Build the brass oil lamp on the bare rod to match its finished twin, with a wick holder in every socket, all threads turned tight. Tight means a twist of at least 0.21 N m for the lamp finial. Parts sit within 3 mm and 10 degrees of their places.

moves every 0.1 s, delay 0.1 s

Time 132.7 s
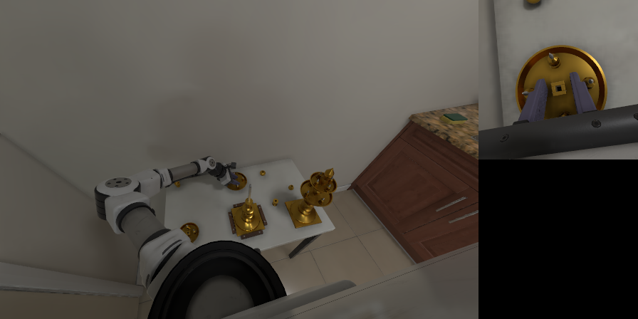C548 R502687373558580515526500403033e428593297 E486548

hold
hold
hold
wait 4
R500487499500502500500
R500473498500505500500
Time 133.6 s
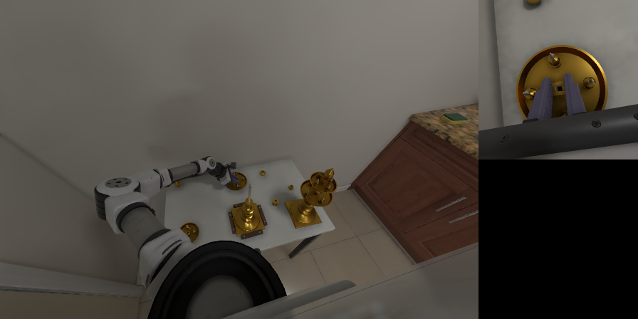C548 R502686372558580514525499403018e428593296 E486548

R500456495501512500500
R500448489500518500500
R500444484500520500500
R501445481500520500500
R501445479501519499500
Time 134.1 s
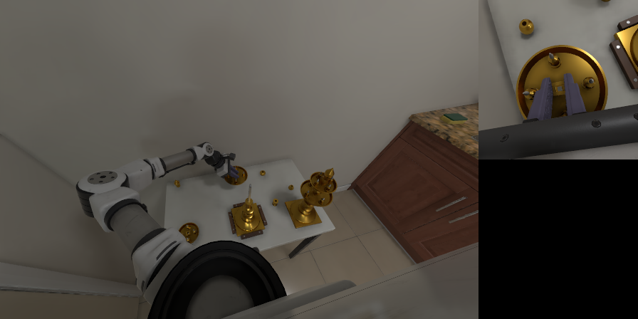C548 R502664367560580500500500400018e425581294 E486548

R502445478500519499500e496472493
R502446476500519500500e499471496
R503446476500519500500e500473496
R504447475500518499500e500477495
R505447475500519499500e502476497
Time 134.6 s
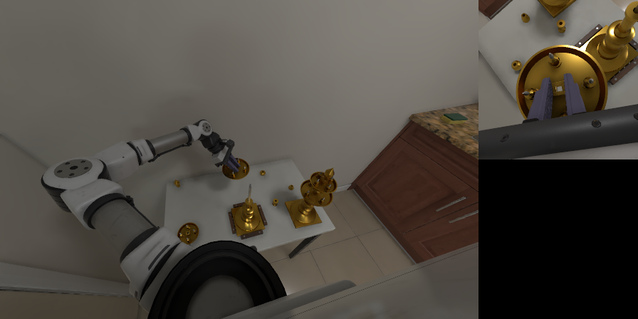C548 R503636356557580480467500406018e424567291 E486548

R506448473500520500500e504476499
R508449472500522500500e506477501
R509453469500523500500e507479502
R511457466500525500500e508482504
R513466461500528500500e509486507
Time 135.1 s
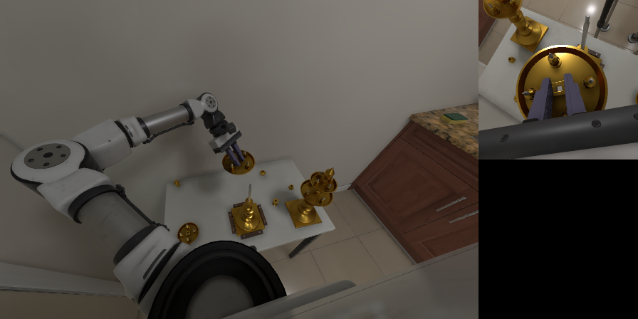C548 R506611341545580461435500424018e427555291 E486548

R514478458499530499500e509492510
R513493458499530499500e510498513
R512505462500529500500
R509513474500523500500
R505514486499515500500
